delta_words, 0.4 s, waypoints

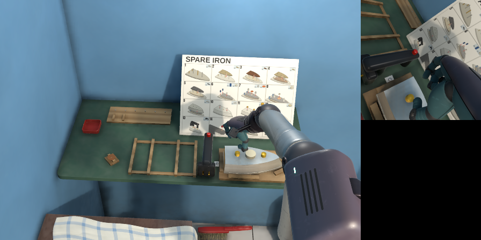R 184 1059 1044, 0 100 2, -52 -2 86, 25, tips 16 18 107, 16 74 107, 6 44 74, -10 40 66, -21 39 60. Base. Camera 2014, 0 67 74, 100 0 0

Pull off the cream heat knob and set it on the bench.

R right 59 down 21 near 8 tipaway 2 cw 34 tipleft 1 open 1t500500499i500502500m500500500r500500501l500500500
